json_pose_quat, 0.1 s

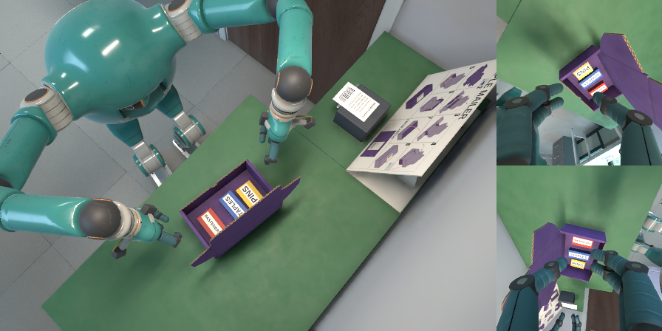R 576 -158 229, 12 29 -95, -96 -21 -19, 34, tips 0 -26 146, 12 25 146, -12 25 147. L 568 144 222, 3 -30 -95, 77 -60 22, 43, tips 0 29 145, 12 -32 146, -12 -31 146. Base. Camera 843 -90 1159, -28 17 -95, 62 78 -4
{"right": {"position": [0.576, -0.158, 0.229], "rotation": [0.155, -0.777, 0.609, 0.043], "gripper": 0.034, "thumb": [0.000, -0.026, 0.146], "index": [0.012, 0.025, 0.146], "middle": [-0.012, 0.025, 0.147]}, "left": {"position": [0.568, 0.144, 0.222], "rotation": [0.147, 0.894, 0.421, -0.050], "gripper": 0.043, "thumb": [0.000, 0.029, 0.145], "index": [0.012, -0.032, 0.146], "middle": [-0.012, -0.031, 0.146]}, "base": [0.000, 0.000, 0.000]}

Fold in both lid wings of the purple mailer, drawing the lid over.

{"right": {"position": [0.588, -0.157, 0.238], "rotation": [0.176, -0.738, 0.650, 0.047], "index": [0.012, 0.025, 0.147]}, "left": {"position": [0.576, 0.148, 0.231], "rotation": [0.159, 0.838, 0.519, -0.054], "gripper": 0.040, "thumb": [0.000, 0.028, 0.146], "index": [0.012, -0.030, 0.146], "middle": [-0.012, -0.029, 0.146]}}
